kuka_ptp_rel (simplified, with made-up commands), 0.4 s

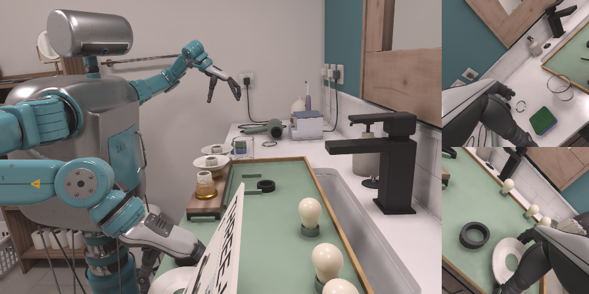R joints 98 101 -99 119 70 -46 25, 426 -468 31, 0 0 -100, 100 0 0, 96, tips 16 -11 122, 21 113 120, 4 113 122. L joints 121 81 -81 129 -95 87 -132, 428 333 227, 0 0 -100, -100 0 0, 96, tips 15 12 123, 21 -106 124, 4 -106 125. Torso joints 256. Base. Camera 567 -836 368, -14 95 -28, 99 11 -9

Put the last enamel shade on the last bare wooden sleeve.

R: GRIP(85.9)
R: SET_thumb({thumb_x -0.3, thumb_y 14.2, thumb_z 2.8})
